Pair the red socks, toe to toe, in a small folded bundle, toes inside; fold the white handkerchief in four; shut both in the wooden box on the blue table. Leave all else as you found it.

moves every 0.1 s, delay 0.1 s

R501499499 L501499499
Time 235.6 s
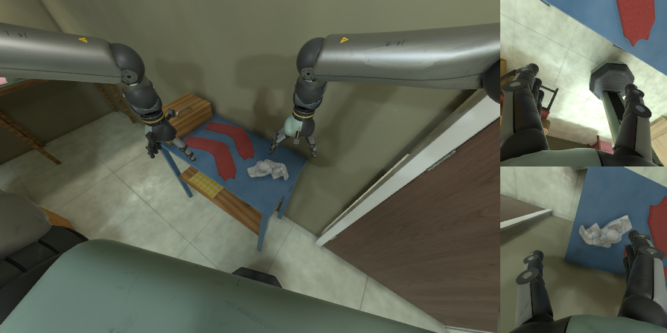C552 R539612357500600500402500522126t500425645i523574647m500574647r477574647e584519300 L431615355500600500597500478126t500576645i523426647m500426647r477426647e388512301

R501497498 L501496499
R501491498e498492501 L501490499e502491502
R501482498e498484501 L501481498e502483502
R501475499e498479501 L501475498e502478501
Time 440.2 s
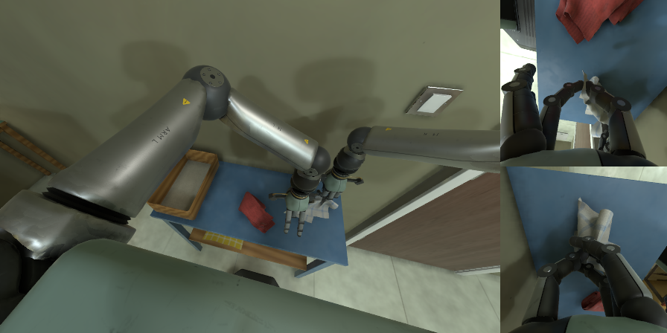C552 R579662341500600500495500400000t500498641i523489641m500511649r477488641e614548292 L540659321500600500506500600000t500508644i523422645m500495648r477413641e478546330

R488514517 L488514517
R489512516 L489513516
R493507509 L492508509e496503502
hold
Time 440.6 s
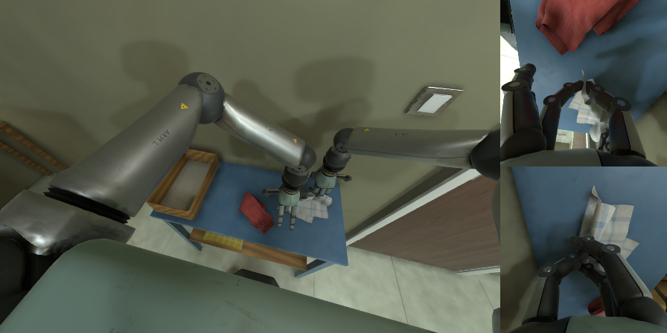C552 R574668348500600499495499400000t500498641i523489641m500511649r477488641e607551297 L535665328500600500506500600000t500508644i523422645m500495648r477413641e475548331

hold
hold
R499499499
L499499500
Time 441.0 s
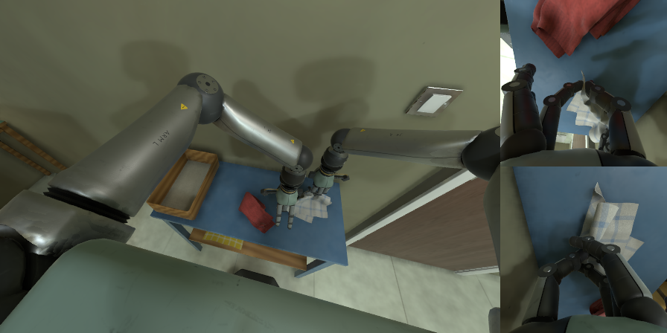C552 R574668348500600500495500400000t500498641i523489641m500511649r477488641e607552297 L535666328500600500506500600000t500508644i523422645m500495648r477413641e475548331

L499499501
R499499500
L499499500
hold
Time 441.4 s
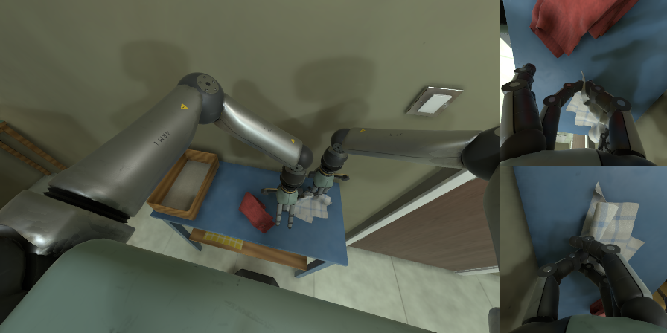C552 R574668348500600500495500400000t500498641i523489641m500511649r477488641e607552297 L535666329500600500506500600000t500508644i523422645m500495648r477413641e475548331

hold
L499499499
hold
R499500499
R500506503500502500500
R501513509500505500500
R502517512500506500500
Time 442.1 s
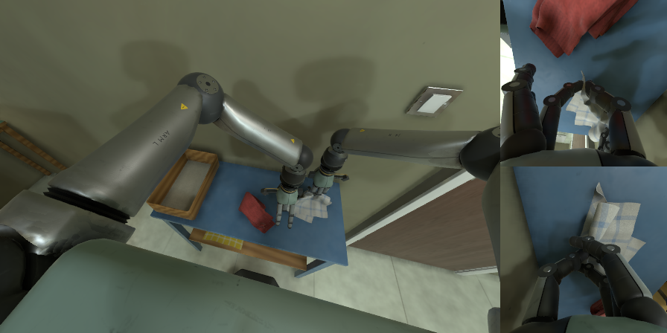C552 R574670350500600500493500400000t500498641i523489641m500511649r477488641e605554298 L535665329500600500506500600000t500508644i523422645m500495648r477413641e475548331

R502517512501506500500
R501511508t500509494i500506501m500484492r500506501
R501504504t500494501i500519505m500498496r500515504
Rt500480503i500531505m500510497r500527505
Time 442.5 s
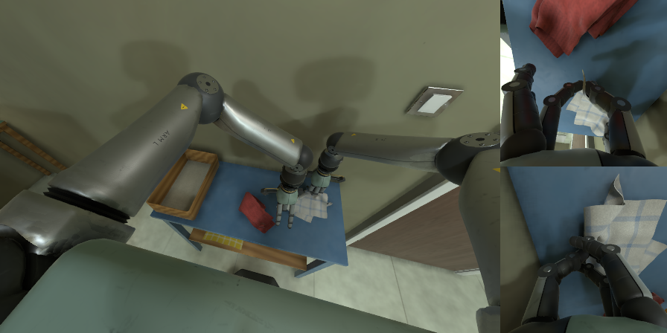C552 R575676354500600500486500401000t500498641i523492641m500511649r477490641e602559299 L535665329500600500506500600000t500508644i523422645m500495648r477413641e475548331

R500499500t500477504i500526504m500512498r500530505
R500499501t500479503i500519502m500512499
R499499501t500489501m500506500
R499499501t500496500
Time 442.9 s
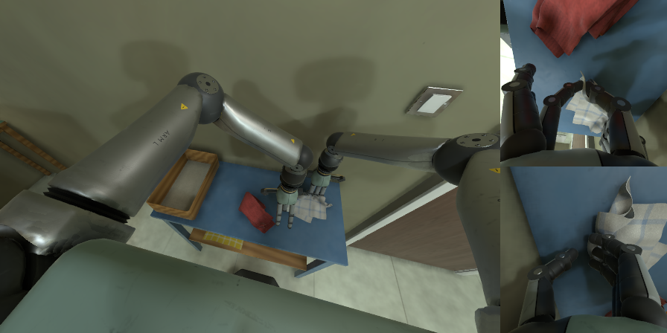C552 R576676355500600500486500401027t500477645i523520646m500522646r477520647e601559300 L535665329500600500506500600000t500508644i523422645m500495648r477413641e475548331

R500499501t500499500
R500499501r500501500
R500499501
R499499501
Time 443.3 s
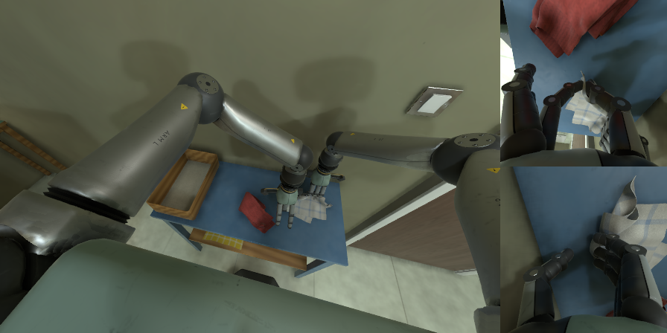C552 R576676356500600500486500401031t500475645i523523647m500523647r477522647e601559300 L535665329500600500506500600000t500508644i523422645m500495648r477413641e475548331

R499498501
R500487498
R501474494
R503469488500501500500
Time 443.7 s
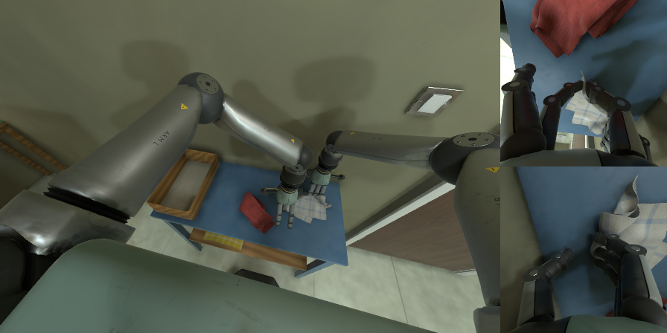C552 R576673356500600501486501401031t500475645i523523647m500523647r477523647e603556299 L535665328500600500506500600000t500508644i523422645m500495648r477413641e475548331

R505472483499502500500
R508477476499503500500
R510481471500504500500
R512485466500505500500
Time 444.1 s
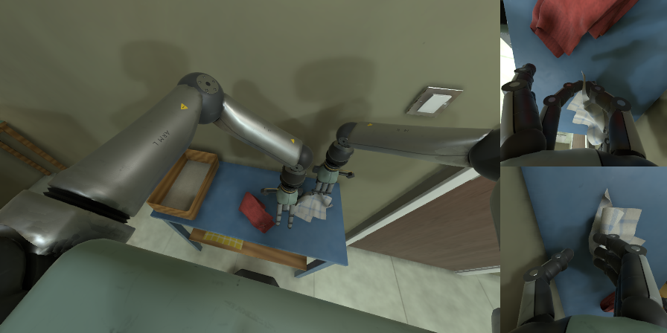C552 R579662348500600500483500402031t500475645i523523647m500523647r477523647e613548292 L535665329500600500506500600000t500508644i523422645m500495648r477413641e475548331

R512488463499505500500e523489479
R509492473
hold
hold
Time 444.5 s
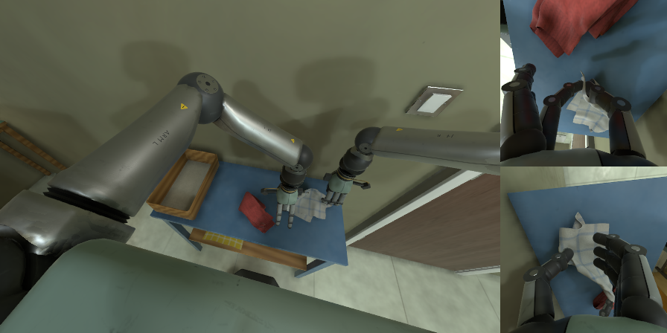C552 R584658336500600500477500403031t500475645i523523647m500523647r477523647e620545286 L535665329500600500506500600000t500508644i523422645m500495648r477413641e475548332

R498500500
hold
Rt500499501i500502501m500501501r500503501
Rt500489504i500517503m500511503r500517503
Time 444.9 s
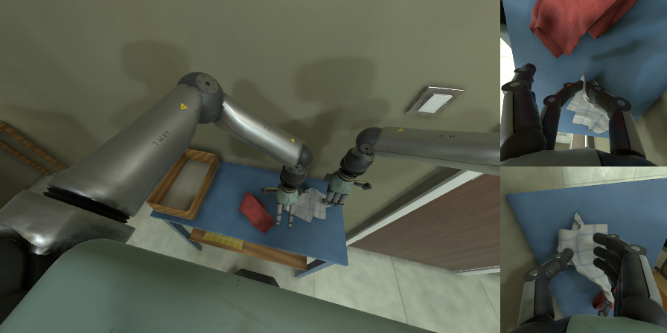C552 R584658336500600500477500403031t500475645i523523647m500523647r477523647e621545285 L535665329500600500506500600000t500508644i523422645m500495648r477413641e475548331

Rt500471505i500546501m500529504r500542501
Rt500457501i500568487m500538501r500567487
Rt500460497i500561480m500540497r500556485
Rt500472495r500535485
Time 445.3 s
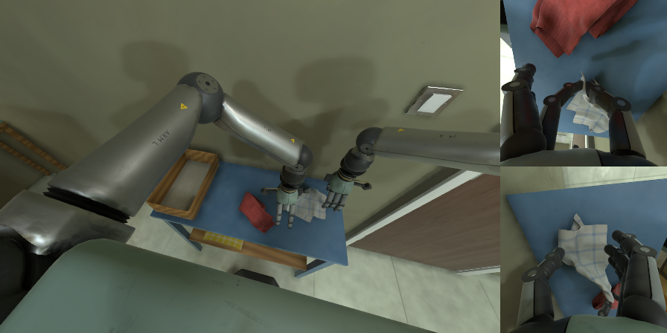C552 R584658336500600500477500403091t500445650i523576645m500554651r477574646e620545285 L535665329500600500506500600000t500508644i523422645m500495648r477413641e475548331

Rr500515491
Rt500492497i500506495r500510492
Rt500496499
Rt500501499m500498499r500505496
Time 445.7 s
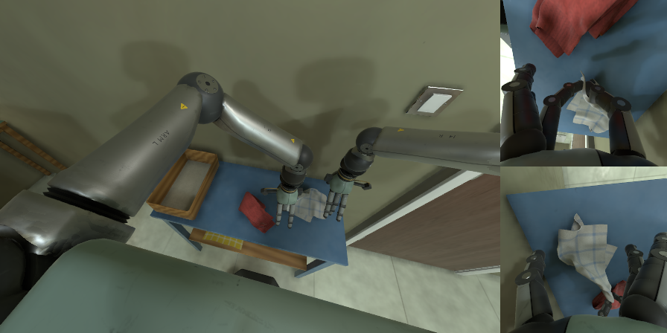C552 R584658336500600500478500403126t500426645i523601630m500574647r477599632e620545285 L535665329500600500506500600000t500508644i523422645m500495648r477413641e475548331

R498501499t500506500m500494500
R498503498t500510500m500491500
R498504498t500511500m500490500
R498504498t500510499m500489499
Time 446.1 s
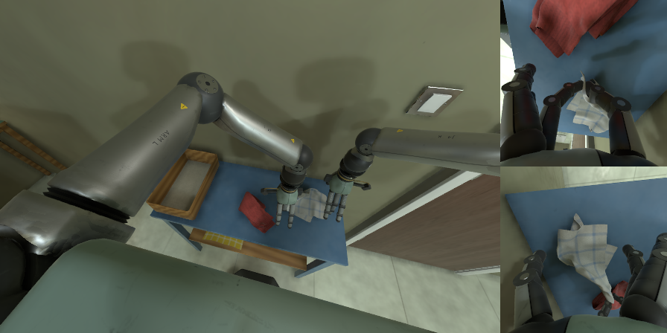C552 R583659336500600500477500403116t500432645i523602630m500566647r477603629e620546286 L535665329500600500506500600000t500508644i523422645m500495648r477413641e475548331

R498504498t500508499m500490499
R498504498t500506500m500490500
R498504498t500505500m500490500
R498503498t500506500m500489500
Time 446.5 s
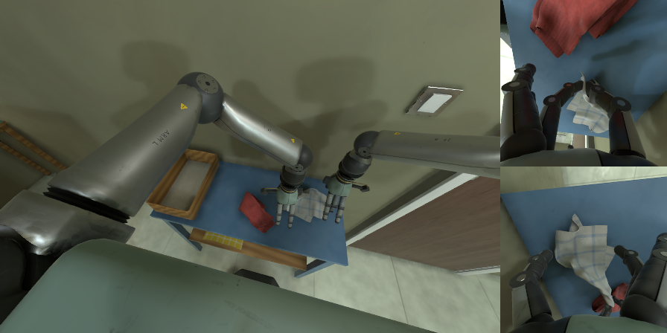C552 R583661335500600499478499403094t500441645i523602630m500553647r477603629e620547286 L535665329500600500506500600000t500508644i523422645m500495648r477413641e475548331

R498503498t500508500m500488500
R498504498t500509500m500488500
R498504498t500509500m500488500
R498504498t500508500m500488500
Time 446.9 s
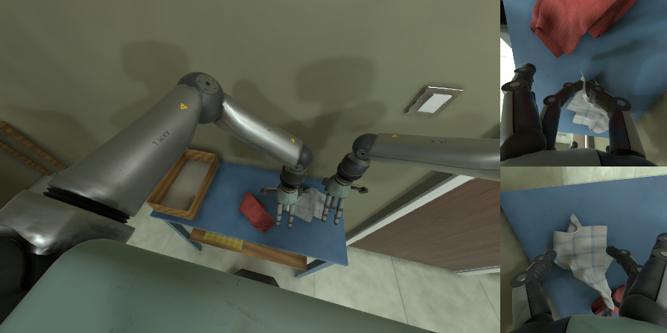C552 R583663335500600500477499403073t500449645i523602630m500540647r477603629e620548286 L535665329500600500506500600000t500508644i523422645m500495648r477413641e475548331

R498504498t500508500m500488500
R498504498t500509500m500495500
R498503498t500509500m500495500
R498503498t500510500
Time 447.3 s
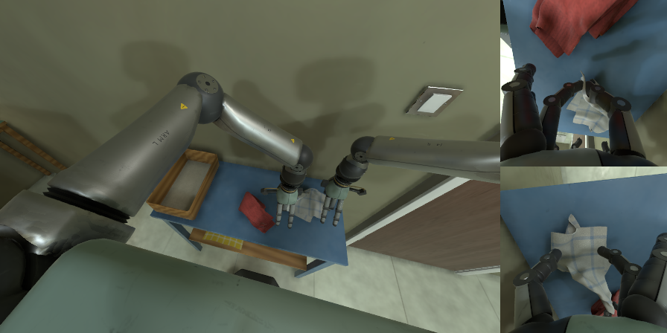C552 R582665334500600500477499403053t500458645i523602630m500529647r477603629e620550287 L535665329500600500506500600000t500508644i523422645m500495648r477413641e475548331

R498504498t500511500
R498504499t500505500m500498500
R498504498t500508498i500498502m500487496r500498502
R498503498t500502500i500500499m500499500r500499500
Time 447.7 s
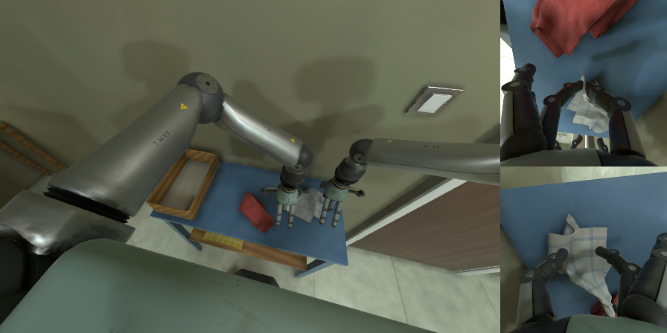C552 R582667334500600500477499403041t500467645i523602630m500526647r477603629e619551287 L535665329500600500506500600000t500508644i523422645m500495648r477413641e475548331

R498503498t500505500m500502501
R498504498r500502498
R498504498i500504496r500502498
R498503498t500501500i500504496
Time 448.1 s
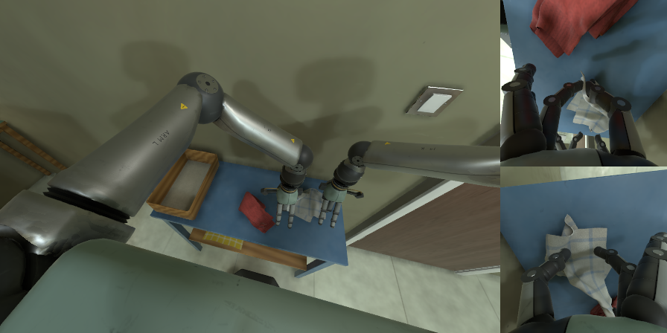C552 R582670333500600500477500403035t500472645i523599633m500525647r477599632e619552287 L535665329500600500506500600000t500508644i523422645m500495648r477413641e475548331

R498503498i500504496r500504496
R498504498r500504496
R498504498
R498504498e500510500
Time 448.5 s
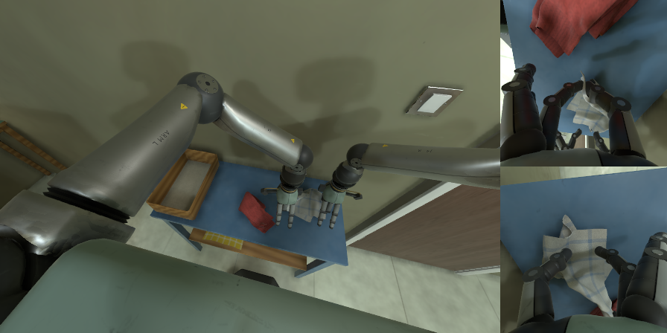C552 R581671333500600499477499403035t500472645i523598633m500525647r477599632e619554287 L535665329500600500506500600000t500508644i523422645m500495648r477413641e475548331

R498504498i500504496e501512499
R498505498e499510501
R498505499
R498506499
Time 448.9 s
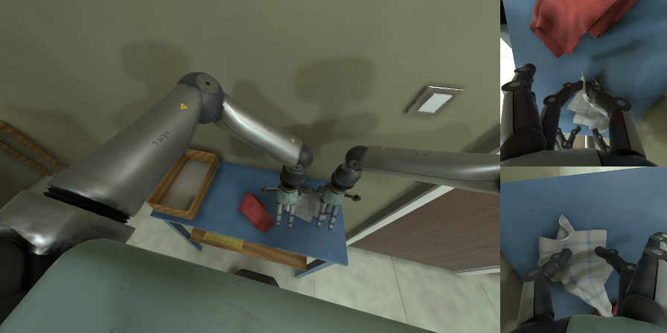C552 R581674332500600499477499403035t500472645i523598633m500525647r477599632e619557287 L535665329500600500506500600000t500508644i523422645m500495648r477413641e475548331

R499509498i500504496
R499511498
R499511499
R499509500
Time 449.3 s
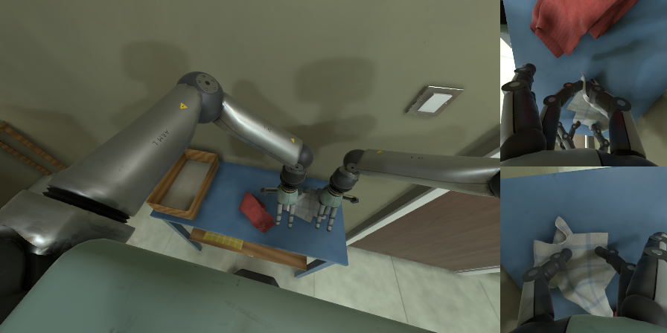C552 R581678332500600499478499403035t500472645i523598633m500525647r477599632e618560288 L535665329500600500506500600000t500508644i523422645m500495648r477413641e475548331

R499505500i500504496
hold
Rm500501500
hold
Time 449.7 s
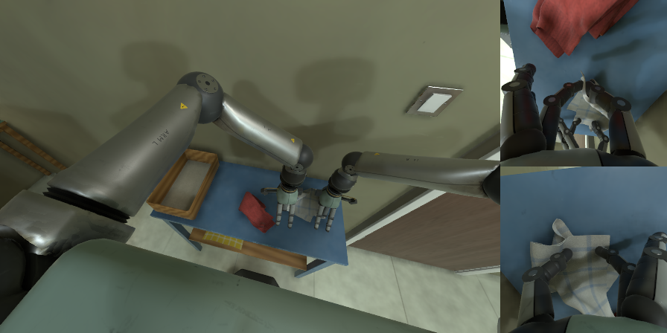C552 R581679333500600500477500403035t500474644i523598634m500526647r477599632e618561288 L535665329500600500506500600000t500508644i523422645m500495648r477413641e475548332

Rt500498501i500504496
hold
R499501498t500501501i500505496m500497500
Rt500504500m500495500
hold
Rt500505500m500495500
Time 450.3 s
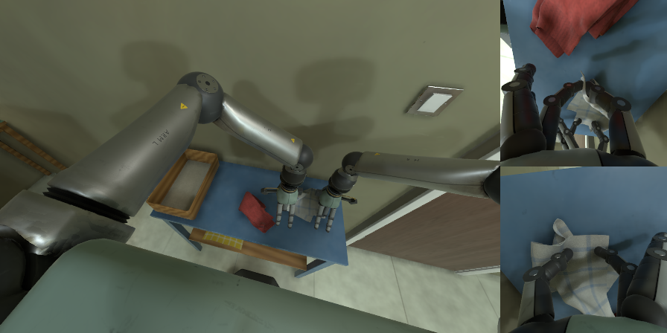C552 R581679333500600500477500403030t500475645i523601631m500522647r477599632e618560288 L535665329500600500506500600000t500508644i523422645m500495648r477413641e475548331

Rm500495500
Rt500504500m500495500
Rt500504500m500495500
Rt500504500m500495500
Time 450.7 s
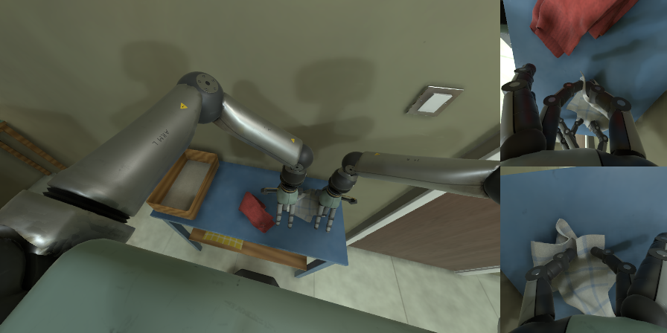C552 R581679332500600500477500403021t500479644i523602630m500517647r477599632e618560288 L535665329500600500506500600000t500508644i523422645m500495648r477413641e475548331

Rt500504500m500495500
Rt500504500m500495500
Rm500495500
Rt500504501m500495500
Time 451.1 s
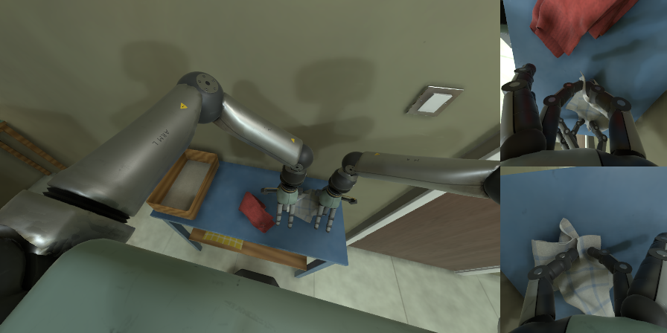C552 R581679332500600500477500403012t500483644i523602630m500512647r477599632e618560288 L535665329500600500506500600000t500508644i523422645m500495648r477413641e475548331

Rm500495500
Rt500504501m500495500
Rt500505500m500495500
Rt500505500m500495500
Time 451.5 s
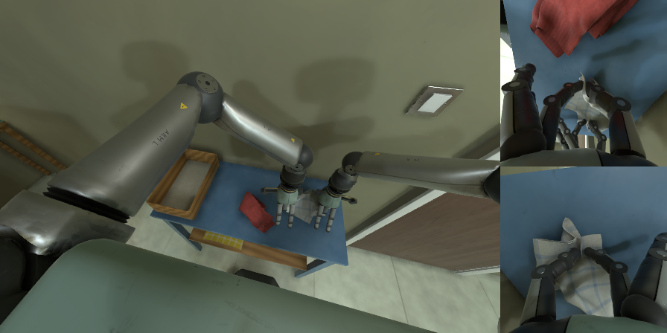C552 R581679333500600500477500403003t500486645i523602630m500507647r477599632e618560288 L535665329500600500506500600000t500508644i523422645m500495648r477413641e475548331

Rt500505500m500494500
Rt500503500m500494499
Rt500508496i500500499m500486493r500503498
Rt500518491i500497502m500473483r500499500
Rt500526485i500494505m500462472r500496503
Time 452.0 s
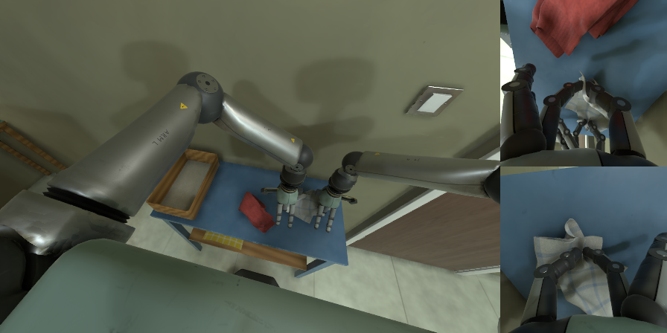C552 R581679332500600500477500403000t500488645i523600631m500505647r477600632e618560288 L535665329500600500506500600000t500508644i523422645m500495648r477413641e475548332

Ri500494505m500463473r500494505
R500499497t500526486i500495504r500494505
R501492494i500496503r500493505
R501484493r500494504
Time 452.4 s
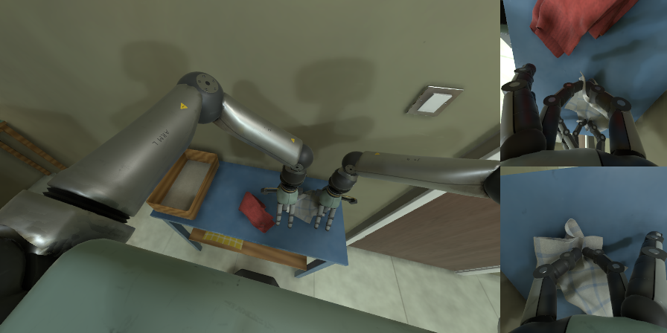C552 R581679332500600500478500403000t500488645i523592638m500505647r477594637e619560287 L535665329500600500506500600000t500508644i523422645m500495648r477413641e475548331

R501479493i500498502r500495503
R502480490m500463474r500495503
R502480491r500495503
R502483493i500498501r500495503
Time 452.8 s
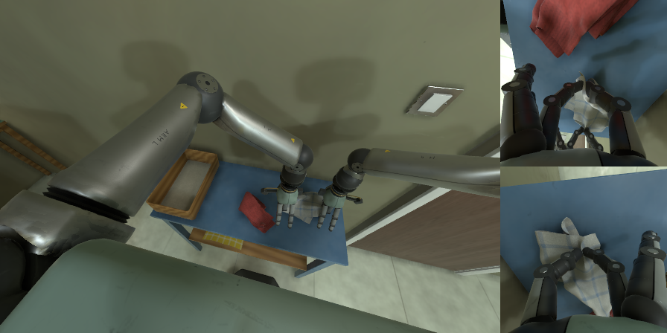C552 R582671329500600500478500403000t500490644i523589640m500506647r477587641e623554283 L535665329500600500506500600000t500508644i523422645m500495648r477413641e475548331

R500492495i500497502r500496502
Ri500496502
R499498500m500461472r500498501
Rr500498501
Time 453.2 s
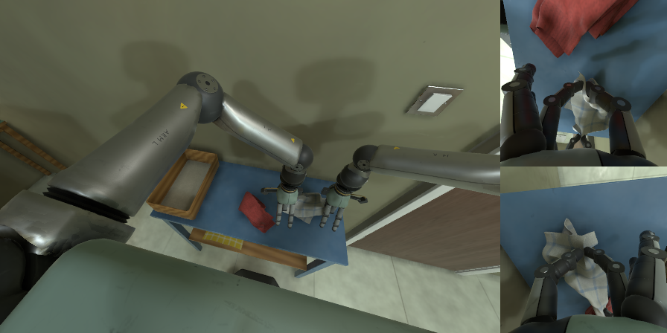C552 R582667328500600500477500403000t500491644i523585642m500507648r477582643e624553283 L535665329500600500506500600000t500508644i523422645m500495648r477413641e475548331

Ri500497501r500497501
Ri500496502r500498501
Ri500496502r500498501
Ri500496502r500498501
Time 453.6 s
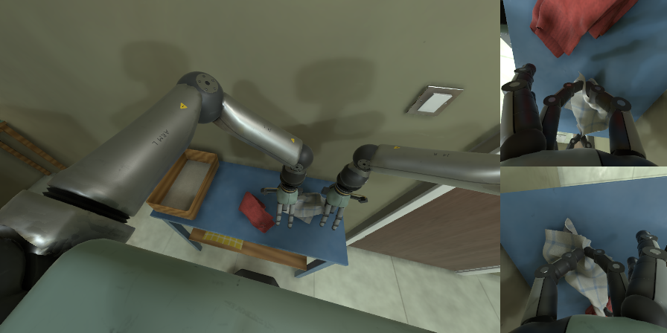C552 R582667328500600500478500403000t500491644i523582643m500507648r477580644e624553283 L535665329500600500506500600000t500508644i523422645m500495648r477413641e475548331

hold
Rr500499500
R499497498i500498500r500499500 L499497498
R499493496 L499493497
R499489494 L499488496500501500500
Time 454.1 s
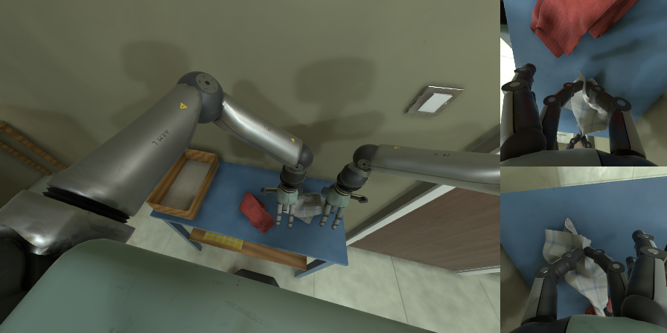C552 R582667327500600500477500403000t500491644i523577645m500507648r477578645e624553282 L535664328500600500506500600000t500508644i523422645m500495648r477413641e475547331

R500485492 L499483494500502500500
R500481489 L499479492500502500500
R500477487 L499475491500502500500
R499473483e508484489 L500471489500503500500e497479498
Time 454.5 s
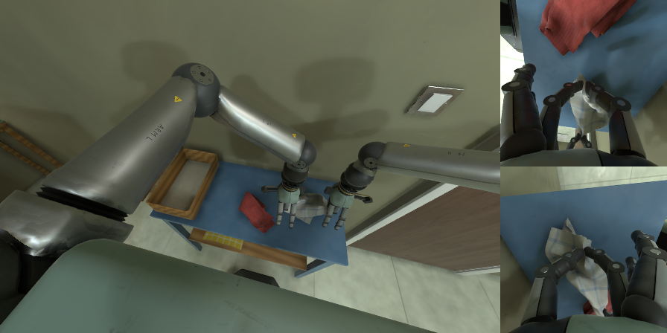C552 R583660324500600500477500403000t500491644i523577645m500507648r477577645e628549278 L535657326500600500508500600000t500508644i523422645m500495648r477413641e473541331

R500470481e509482486 L499468487500504500500e497476497
R499469479e510484484 L499466485500504500500e497477496
R499469478e510486483 L499466484499503500500e498478495
R498469476e509486482 L498467483499503500500e497479495
